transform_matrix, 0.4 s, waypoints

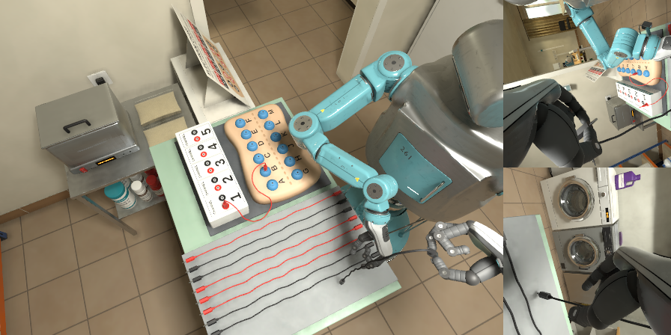R 443 112 1003, 60 0 -80, 0 100 0, 17, tips 15 24 125, 15 70 125, 7 43 74. L 468 161 1353, 73 -42 -54, 50 87 0, 1, tips 18 -35 106, 19 -57 107, 7 -45 63. Base. Camera 757 87 1896, -22 -39 -89, -83 56 -3
right matrix: -0.803 -0.001 0.596 0.443 -0.003 1.000 -0.002 0.112 -0.596 -0.003 -0.803 1.003; gripper: 0.017; thumb: 0.015 0.024 0.125; index: 0.015 0.070 0.125; middle: 0.007 0.043 0.074
left matrix: -0.466 0.501 0.729 0.468 0.271 0.865 -0.421 0.161 -0.842 0.001 -0.540 1.353; gripper: 0.001; thumb: 0.018 -0.035 0.106; index: 0.019 -0.057 0.107; middle: 0.007 -0.045 0.063
base: 0.000 0.000 0.000

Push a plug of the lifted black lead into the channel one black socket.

right matrix: -0.802 -0.004 0.598 0.467 -0.003 1.000 0.003 0.138 -0.598 0.001 -0.802 0.975; index: 0.015 0.069 0.125
left matrix: -0.464 0.500 0.731 0.473 0.270 0.866 -0.420 0.159 -0.844 0.003 -0.537 1.380; gripper: 0.000; thumb: 0.019 -0.043 0.102; index: 0.020 -0.050 0.104
